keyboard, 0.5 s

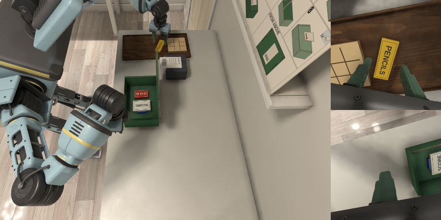R -151 730 323, 0 100 0, -2 0 100, 0. L -6 853 933, 0 100 0, -95 0 30, 57. Base. Camera 898, 3 87 48, 100 -3 0

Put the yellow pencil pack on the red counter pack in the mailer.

L> f23
